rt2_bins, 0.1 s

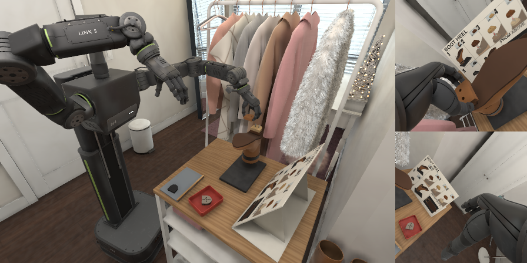R 492 -133 526, 0 0 -100, 100 0 0, 81, tips 13 -10 103, 18 89 104, 3 90 105, -11 90 102, -24 88 86. L 663 262 304, -1 -1 -100, -98 22 1, 39, tips 13 -13 104, 20 -65 105, 5 -65 105, -8 -36 47, -18 -35 43. Base. Camera 812 -615 761, -37 76 -53, 90 43 -1

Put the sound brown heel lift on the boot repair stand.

0 128 128 128 128 128 128 0 128 128 128 128 128 128 128 128 128 128 128 128 128 128 128 134 131 123 128 128 128 179 128 128 128 128 128 128 128 128 128 128 128 128 128 128 128 128 128 128
